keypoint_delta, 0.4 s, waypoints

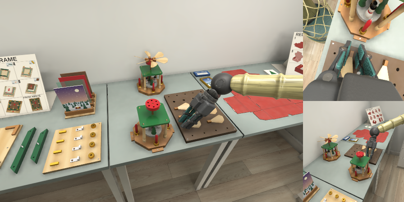R 158 523 449, -52 84 -13, -24 0 97, 24. Camera 575, 0 66 75, 100 0 0

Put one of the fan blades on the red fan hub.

R500503500496500514503500485
